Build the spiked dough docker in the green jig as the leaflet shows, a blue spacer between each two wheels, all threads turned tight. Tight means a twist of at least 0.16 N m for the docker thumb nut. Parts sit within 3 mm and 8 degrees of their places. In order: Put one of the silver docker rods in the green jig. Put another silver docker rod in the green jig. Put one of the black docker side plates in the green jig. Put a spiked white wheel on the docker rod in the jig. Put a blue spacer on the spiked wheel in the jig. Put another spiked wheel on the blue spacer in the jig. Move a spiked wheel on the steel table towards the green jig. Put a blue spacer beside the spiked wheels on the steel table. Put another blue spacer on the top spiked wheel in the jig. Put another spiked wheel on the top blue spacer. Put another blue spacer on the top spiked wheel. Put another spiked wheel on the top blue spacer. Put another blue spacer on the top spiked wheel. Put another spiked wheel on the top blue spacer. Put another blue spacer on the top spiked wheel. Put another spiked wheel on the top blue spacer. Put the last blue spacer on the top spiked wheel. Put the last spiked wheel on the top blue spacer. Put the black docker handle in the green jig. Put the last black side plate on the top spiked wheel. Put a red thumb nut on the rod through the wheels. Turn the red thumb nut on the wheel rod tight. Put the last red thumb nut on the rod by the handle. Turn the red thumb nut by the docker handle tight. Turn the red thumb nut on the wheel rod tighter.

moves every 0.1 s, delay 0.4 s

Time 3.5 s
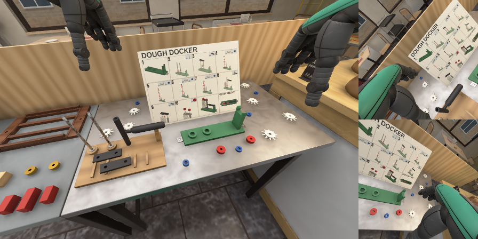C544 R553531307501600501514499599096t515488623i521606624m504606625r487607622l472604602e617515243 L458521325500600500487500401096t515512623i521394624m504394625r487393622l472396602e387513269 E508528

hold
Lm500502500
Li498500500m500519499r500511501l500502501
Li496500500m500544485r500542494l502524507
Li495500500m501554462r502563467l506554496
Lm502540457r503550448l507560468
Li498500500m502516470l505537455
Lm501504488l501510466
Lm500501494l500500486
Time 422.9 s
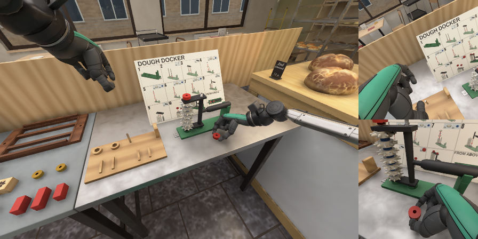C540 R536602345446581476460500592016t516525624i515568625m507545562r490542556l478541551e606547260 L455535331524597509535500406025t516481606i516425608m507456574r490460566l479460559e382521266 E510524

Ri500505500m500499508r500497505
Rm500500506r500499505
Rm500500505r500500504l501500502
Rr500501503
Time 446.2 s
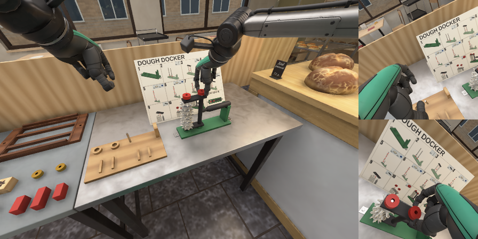C540 R519557360500600500475500597011t509529624i521566625m507544569r490542562l479541557e581507272 L455535331524597509535500406025t516481606i516425608m507456574r490460566l479460559e382521266 E510524

Rt500495500i499505500
Rt496497500i503503500
Rt490500500i510500500
Rt485505500i515495500
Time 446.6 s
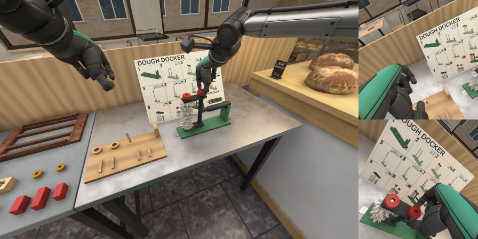C540 R519557360500600500475500597015t516527624i515569625m507544569r490542562l479541557e581507272 L455535331524597509535500407025t516481606i516425608m507456574r490460566l479460559e382521266 E510524

Rt485508500i514493500
Rt492508500i507492500
Rt501509499i500491499
Rt507511499i495490498
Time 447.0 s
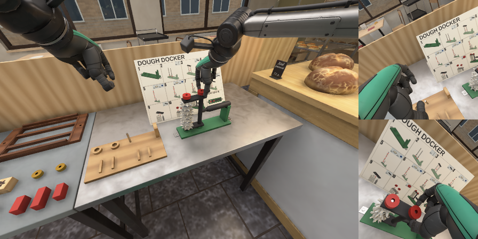C540 R519556360500600500475500597019t509524624i522572625m507544569r490542562l479541557e581507272 L455535331524597509535500406025t516481606i516425608m507456574r490460566l479460559e382521266 E510524

Rt508510499i494490498
Rt508505500i495493498
Rt509505500i495494498
Rt510504499i494494497
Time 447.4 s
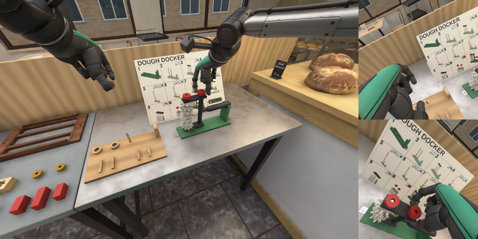C540 R519556360500600500475500597004t500534624i531562625m507544569r490542562l479541557e581507272 L455535331524597509535500406025t516481606i516425608m507456574r490460566l479460559e382521266 E510524

Rt510505498i493494497
Rt511505498i493494497
Rt512507498i493494498
Rt511508498i493493498
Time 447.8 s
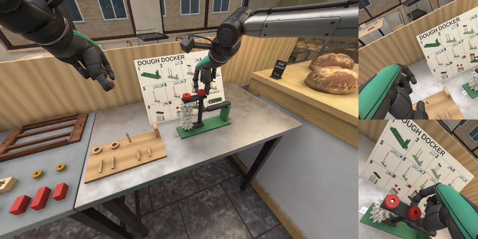C540 R519556360500600500475500597005t502534624i529563625m507544569r490542562l479541557e581507272 L455535331524597509535500406025t516481606i516425608m507456574r490460566l479460559e382521266 E510524

Rt510509497
Ri497491498
Rt503498500i498503500
Rt501495500i499505500
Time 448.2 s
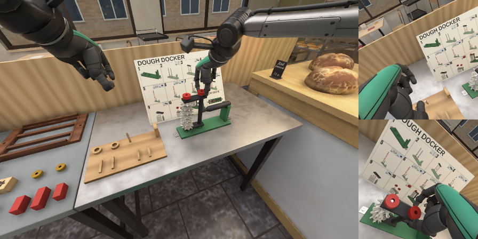C540 R519557360500600500475500597012t510529624i520567625m507544569r490542562l479541557e581507272 L455535331524597509535500406025t516481606i516425608m507456574r490460566l479460559e382521266 E510524

Rt498495500i501505500
Rt492498500i507502500
Rt486503500i513497500
Rt484507500i515493500
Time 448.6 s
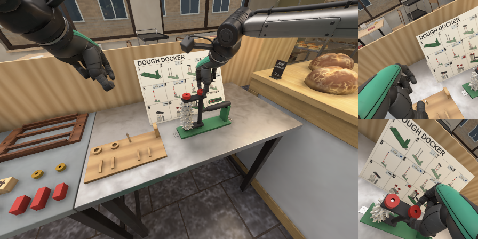C540 R519557360500600500475500597015t516527624i515569625m507544569r490542562l479541557e581507272 L455535331524597509535500406025t516481606i516425608m507456574r490460566l479460559e382521266 E510524

Rt489508499i510492499
Rt498509499i503492499
Rt505510499i496491498
Rt508511499i494490498
